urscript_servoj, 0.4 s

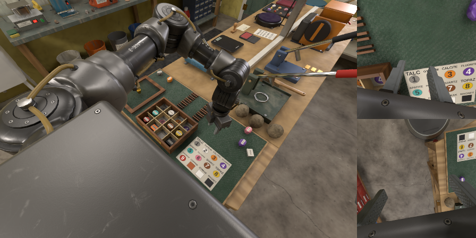R joints 130 36 -86 143 -78 41 -157, 326 -209 415, 0 0 -100, 0 100 0, 110. L joints 89 23 -111 105 -70 -6 -35, 476 173 99, 0 1 -100, -44 -90 -1, 40. Torso joints 881. Base. Head 42 55. Camera 104 48 686, 42 38 -82, 67 -74 0
servoj([2.2753, 0.6361, -1.4988, 2.5020, -1.3593, 0.7221, -2.7444]) # right
rq_move(0) # right
servoj([1.5490, 0.4064, -1.9333, 1.8296, -1.2246, -0.1101, -0.6170]) # left
rq_move(163) # left
set_torso([0.881])
set_base([0.000, 0.000, 0.0000])
set_head([0.7334, 0.9648])

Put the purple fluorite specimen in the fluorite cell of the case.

servoj([2.2750, 0.6381, -1.4986, 2.5032, -1.3588, 0.7217, -2.7444]) # right
servoj([1.5123, 0.1302, -1.8753, 1.4508, -1.2566, -0.0190, -0.3486]) # left
set_base([0.000, 0.000, 0.0002])
